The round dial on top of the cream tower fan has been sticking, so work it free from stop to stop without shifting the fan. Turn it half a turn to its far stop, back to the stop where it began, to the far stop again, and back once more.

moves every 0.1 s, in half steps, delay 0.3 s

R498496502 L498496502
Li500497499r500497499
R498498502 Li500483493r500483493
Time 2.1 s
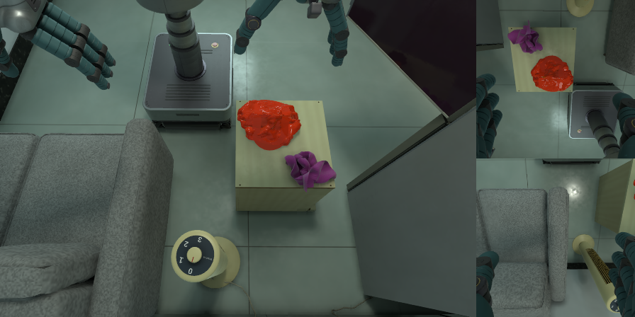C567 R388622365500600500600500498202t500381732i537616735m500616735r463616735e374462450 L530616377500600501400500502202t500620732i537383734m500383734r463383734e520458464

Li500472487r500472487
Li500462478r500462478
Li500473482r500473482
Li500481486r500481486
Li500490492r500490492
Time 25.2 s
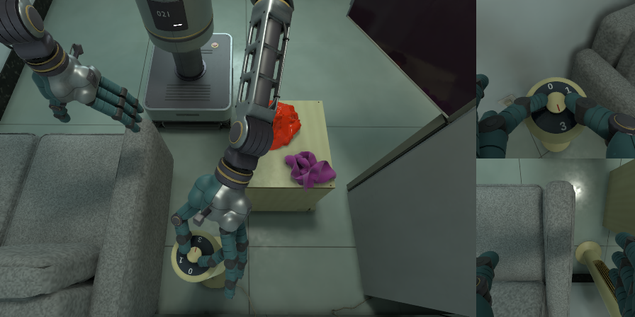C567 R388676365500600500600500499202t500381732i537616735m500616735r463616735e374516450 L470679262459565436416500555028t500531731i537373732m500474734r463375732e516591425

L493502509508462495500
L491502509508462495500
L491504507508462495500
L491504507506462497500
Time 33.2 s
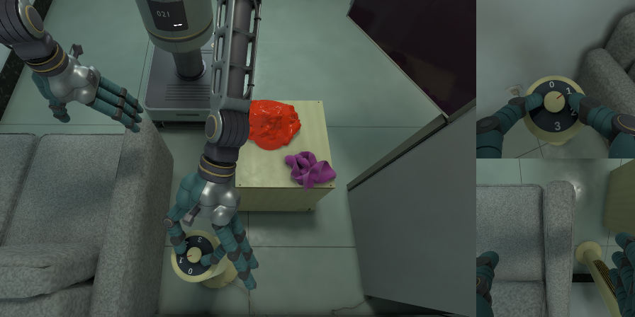C567 R387676365500600500600500498202t500381732i537616735m500616735r463616735e373517450 L469680263470569434410502543046t500538732i537335706m500464734r463344714e502574423

hold
R498496502 L500494504r500497497
Lr500499499
R500498502
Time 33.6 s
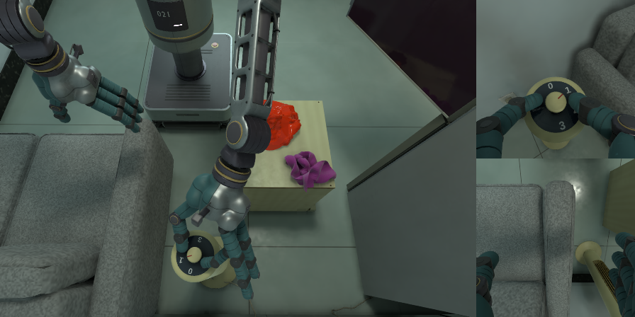C567 R388676365500600500600500499202t500381732i537616735m500616735r463616735e373517450 L470679262461567437415500552046t500538732i537336706m500464734r463338709e508581423

hold
L498496502t500496500m500503500
R498496502 L498498502t500495500m500505500
L498500502t500495500
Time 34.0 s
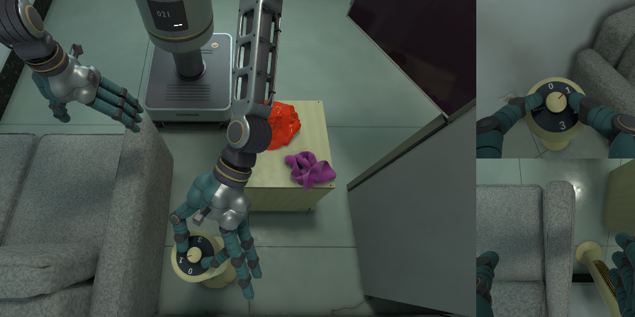C567 R387676365500600500600500498202t500381732i537616735m500616735r463616735e373517450 L470679262461566436415500552046t500538732i537336706m500464734r463336706e509581423

L498500504t500495500m500504500
Lt500495500m500504500
Lt500495500m500504500
Lt500500499m500505500
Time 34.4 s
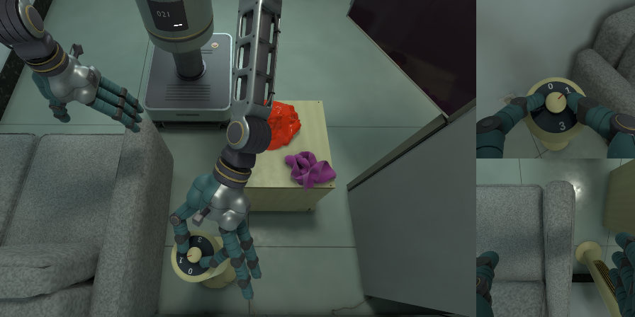C567 R387676365500600500600500498202t500381732i537616735m500616735r463616735e373517450 L470679262461566436415500552038t500534732i537336706m500468734r463336706e508582423

Lt500496498i500502502m500505498r500502502
L498496502500496500500t500490496i500509508m500514495r500507506
L494500503504484498500t500484495i500510508m500521492r500510508
L492500505506470495500t500483494i500510508m500522491r500510508
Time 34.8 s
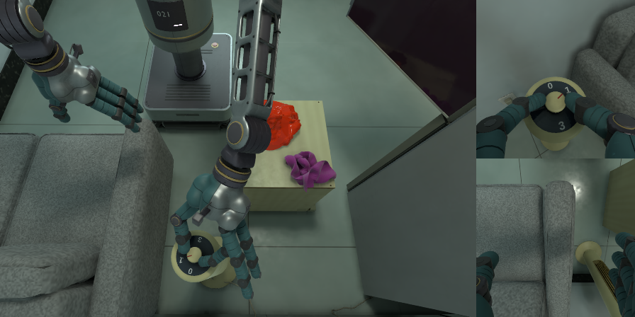C567 R387676365500600500600500498202t500381732i537616735m500616735r463616735e373517450 L470680263461566436415500552032t500531732i537336706m500471735r463336706e508582423

L491502507506464495500i500510508m500524491r500510508
R498498502 L492502505506462497500i500510507r500510507
L492504505506462497500i500511507r500511507
L492504505506462495500i500511507r500511507
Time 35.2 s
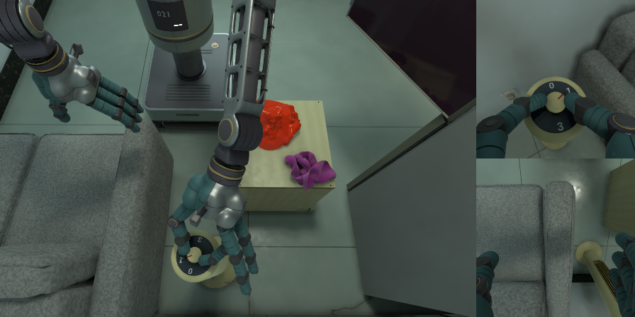C567 R387676365500600500600500498202t500381732i537616735m500616735r463616735e373517450 L469680262468568434410499543028t500529731i537345714m500473734r463345714e505576423

L492504505506460495500i500511506r500511507
L492504505504460498500i500511506r500511506
L494506505502460498500i500511506r500510506
L494506505502460496500i500510505r500508504
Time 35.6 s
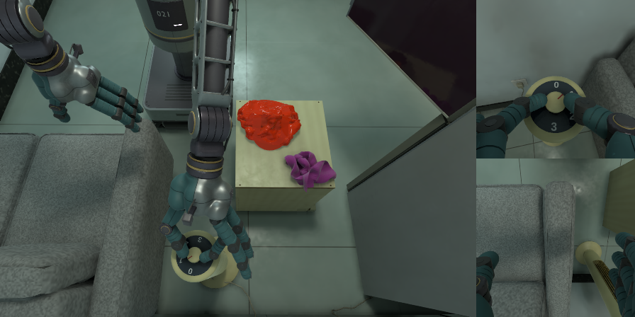C567 R387676365500600500600500498202t500381732i537616735m500616735r463616735e373517450 L469680263486569429402499518028t500529731i537358723m500473734r463357723e486565422

R500496500 L494506505499460494500i500508504r500507503
L494506505497460494500
L494504505495460494500r500504501
R502498502 L494504505495460494500
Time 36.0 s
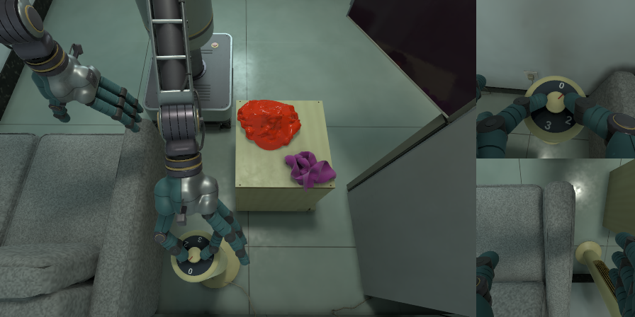C567 R387676365500600500600500498202t500381732i537616735m500616735r463616735e373517450 L469680263505570429400498491028t500529731i537371730m500473733r463369730e459565423

L494504503493462493500
L494504503493466493500
L494504505493480493500
hold
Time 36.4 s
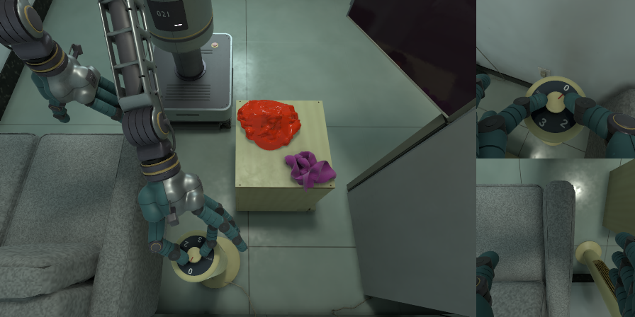C567 R387676365500600500600500498202t500381732i537616735m500616735r463616735e373517450 L469680262525569432407499464028t500530731i537375732m500474733r463376732e435579426

L498504504498500498500
hold
hold
R500496502
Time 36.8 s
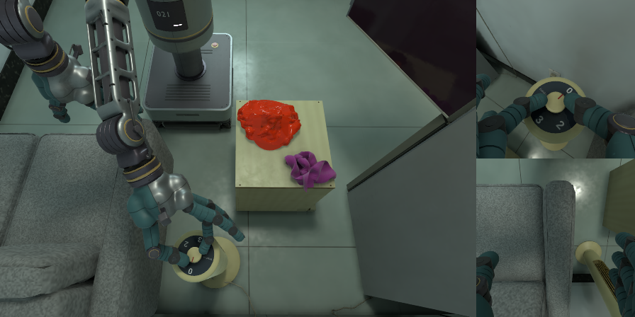C567 R387676365500600500600500498202t500381732i537616735m500616735r463616735e373517450 L469679262538566435414500450028t500529731i537375732m500473734r463376732e428592427

hold
L500502504502506500500
L502502504504520502500
L507502505506532503500
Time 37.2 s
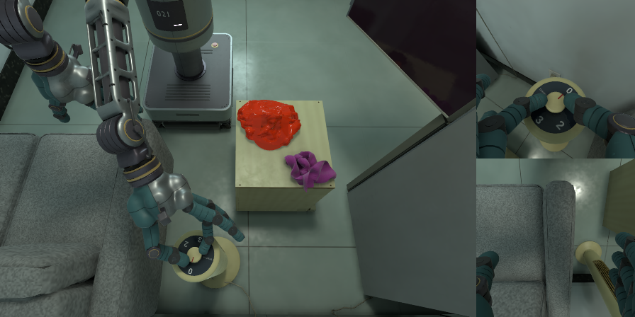C567 R387676365500600500600500498202t500381732i537616735m500616735r463616735e373517450 L469679262538566435414500450028t500529731i537375732m500473734r463376732e428592427

L509502507507536505500
R502498502 L509504505508538503500
L509504505508538503500
L509504505508538503500
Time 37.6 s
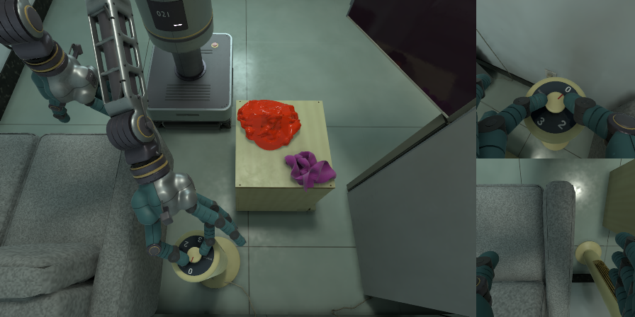C567 R387676365500600500600500499202t500381732i537616735m500616735r463616735e373517450 L469680262530567432408501461028t500529731i537376732m500473734r463376732e431584427

L509506505506540503500
L509504505504540504500
R500496500 L509504505504540504500
L506504503502540504500
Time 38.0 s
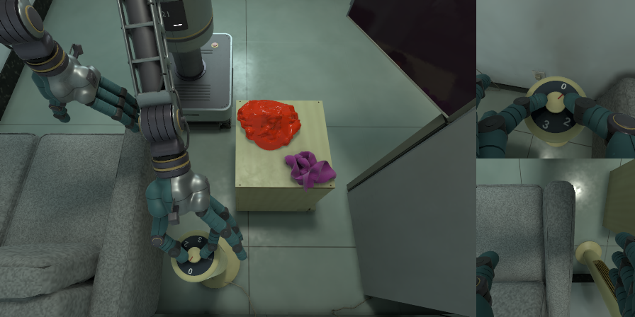C567 R387676365500600500600500498202t500381732i537616735m500616735r463616735e373517450 L469680263511569429401502486028t500529731i537376732m500473734r463376732e450567424

L506504503500542504500
R500498502 L506504503499542506500
L506502503499542506500
L506500501497542506500t500491498m500515495
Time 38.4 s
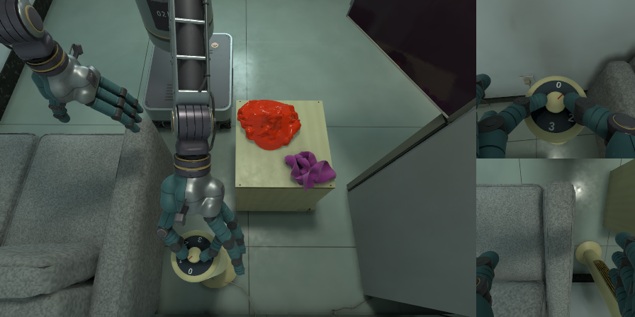C567 R387676365500600500600500498202t500381732i537616735m500616735r463616735e373517450 L469680263492570429401503514028t500529731i537376732m500473734r463376732e478563422

R498496502 L506498501495540507500t500499499m500503499
L506496501493534509500t500501500m500499500
Lt500502500m500499500
L500496502496500504500t500502500m500498500
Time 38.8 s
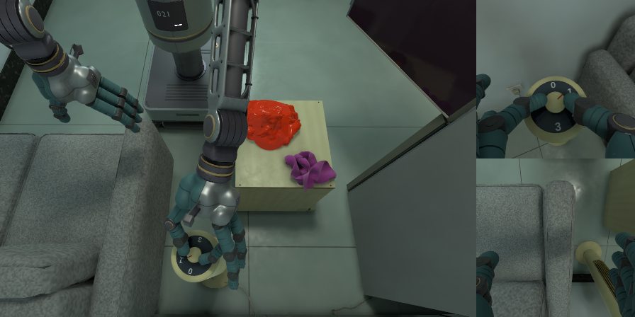C567 R387676365500600500600500498202t500381732i537616735m500616735r463616735e373517450 L469680262471569434409502541028t500529731i537376732m500472734r463376732e500573423

L494494505502482500500t500502500m500498500
L493492507506466497500t500506500i500487493m500494500r500487494
L490492505506458495500t500507500i500478488r500478488
L490494505506454495500t500505500i500474485r500478487
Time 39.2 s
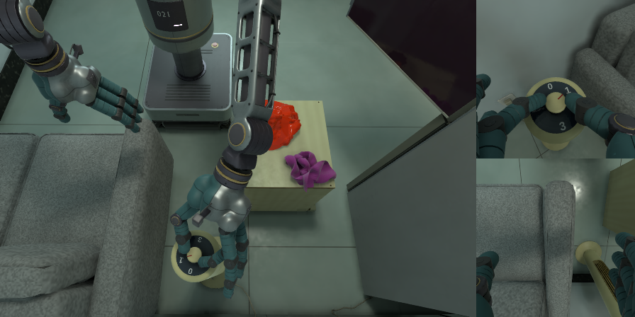C567 R387676365500600500600500498202t500381732i537616735m500616735r463616735e373517450 L470680262460566437415500553032t500532731i537376732m500471734r463376732e508582423

L492494505506454495500i500476484r500479486e364456488
L494492503506452495500i500482486r500484488e348474492
L494492503504452496500t500500501i500488490r500488491e332496493
L490492501500452496500i500493494r500491493e321518501
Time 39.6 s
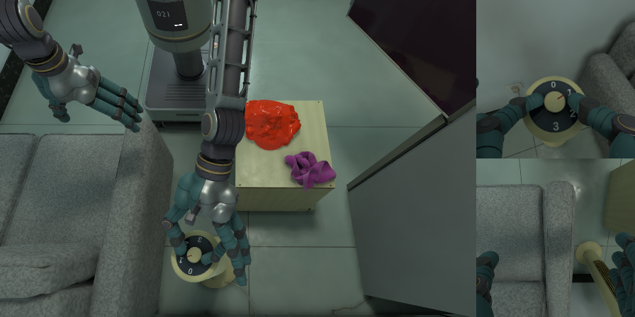C567 R387676365500600500600500498202t500381732i537616735m500616735r463616735e373517450 L469680263478569431404499529044t500538731i537356722m500465734r463357722e495568423

R500498502 L492490499497452494500e320544505
L492492499497450494500r500495497e326574508
L490490499493450493500e336598511
L488492499491452491500
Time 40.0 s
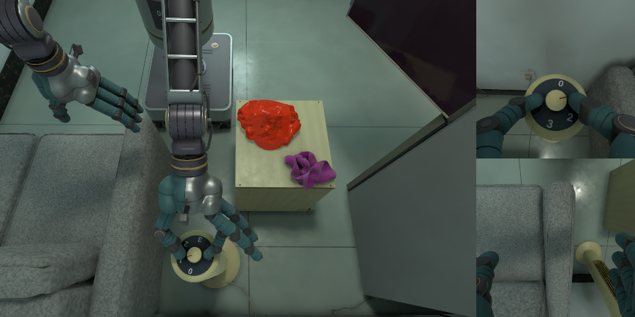C567 R387676365500600500600500498202t500381732i537616735m500616735r463616735e373517450 L469680263501571429400497496045t500538732i537338708m500465734r463340710e468563423

L488490499491460489500
L488492499493468491500
R502496502 L494494501493480493500
L496496502
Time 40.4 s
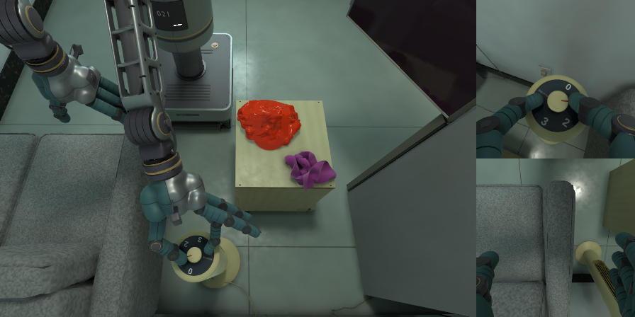C567 R387676365500600500600500498202t500381732i537616735m500616735r463616735e373517450 L470680263525570433407498463045t500538732i537336707m500465734r463336706e440575425

hold
R500496502
R500496502 L500496502
hold
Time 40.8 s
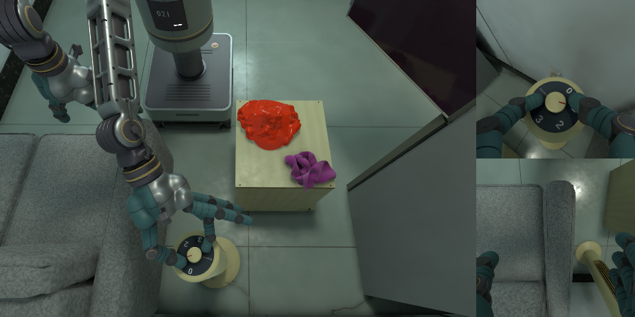C567 R387676365500600500600500498202t500381732i537616735m500616735r463616735e373517450 L469679262538566436414499449045t500538732i537336707m500465734r463336707e432587426

L500496502
hold
L502498504t500494500m500504500
L502500504
